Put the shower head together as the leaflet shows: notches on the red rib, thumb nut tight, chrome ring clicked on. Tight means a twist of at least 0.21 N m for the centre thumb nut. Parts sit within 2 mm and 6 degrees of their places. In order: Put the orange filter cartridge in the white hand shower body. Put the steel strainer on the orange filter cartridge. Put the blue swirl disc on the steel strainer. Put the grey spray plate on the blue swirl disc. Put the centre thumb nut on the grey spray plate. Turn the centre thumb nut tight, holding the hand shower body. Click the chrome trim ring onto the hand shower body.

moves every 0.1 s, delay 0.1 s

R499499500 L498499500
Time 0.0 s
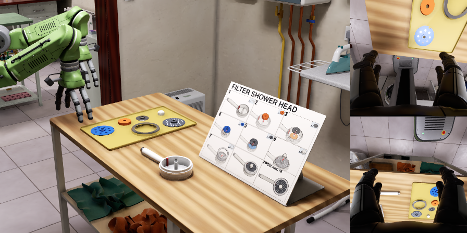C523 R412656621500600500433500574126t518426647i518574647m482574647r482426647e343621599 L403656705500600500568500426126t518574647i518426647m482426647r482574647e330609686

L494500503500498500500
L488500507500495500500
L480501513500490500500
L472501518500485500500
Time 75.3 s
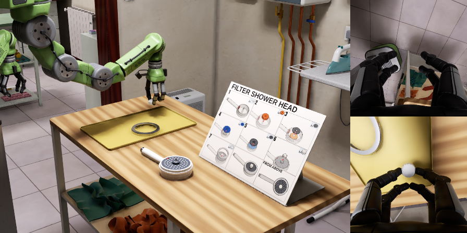C523 R475689736500600501443500582024t518480647i518520646m482508642r482494642e421647684 L304694779500600500563500578050t518533647i518467647m482467647r482533647e292655706

R485497494499459500500
R485498495499459500500
R485498495500460501500
R485499495500460501500
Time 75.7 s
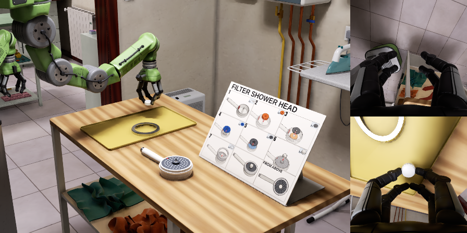C523 R469688734500600500407500538024t518480647i518520646m482508642r482494642e416647681 L304694779500600500563500578050t518533647i518467647m482467647r482533647e292655706

R485498494500460500500
R485498494500459500500
R485498494500459500500
R486498495499459500500
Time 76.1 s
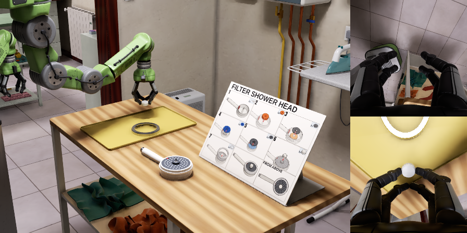C523 R463687732500600501402500482024t518480647i518520646m482508642r482494642e412647678 L304694779500600500563500578050t518533647i518467647m482467647r482533647e292655706

R485498495499460500500
R485498495500460500500
R485499495500460500500
R486498495500459500500
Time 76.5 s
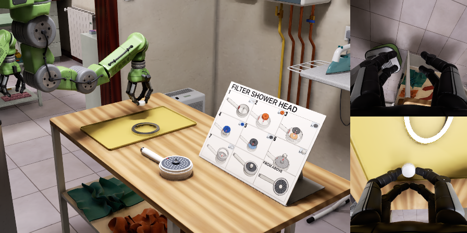C523 R457687730500600500427500432024t518480647i518520646m482508642r482494642e407646675 L304694779500600500563500578050t518533647i518467647m482467647r482533647e292655706

R486498494500459500500
R485498494500460501500
R485498495500460501500
R485498495500460500500
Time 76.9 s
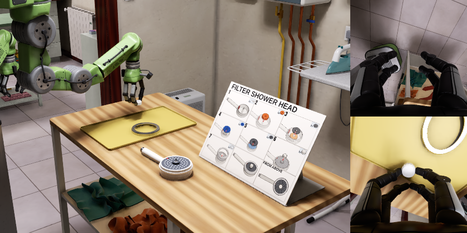C523 R451686728500600500477500403024t518480647i518520646m482508642r482494642e403644672 L304694779500600500563500578050t518533647i518467647m482467647r482533647e292655706

R486498495500460500500
R485499494499459500500
R486498495500460500500
R487498495500463500500
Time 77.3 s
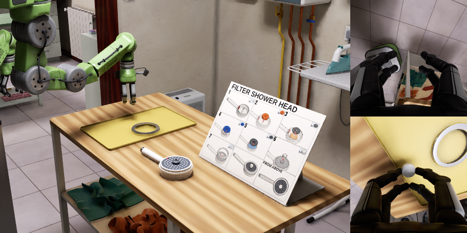C523 R446686726500600500533500406024t518480647i518520646m482508642r482494642e398642668 L304694779500600500563500578050t518533647i518467647m482467647r482533647e292655706

R488498495500468501500
R491499496500475501500
R493499497500482500500
R496500498500490500500
